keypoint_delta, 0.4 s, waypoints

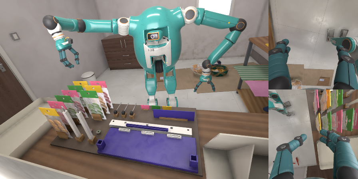R -406 224 769, 18 98 -10, -38 -3 -93, 35, tips 0 -27 145, 12 26 147, -12 26 147. L 485 709 989, 0 100 0, -99 0 13, 126, tips 0 75 145, 12 -74 147, -12 -74 147. Base. Camera 1298, -9 52 85, 98 18 0

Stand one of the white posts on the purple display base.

R525533431479503518436507535t500500500i500500500m500500500 L500501501501499500501499500 B500500500
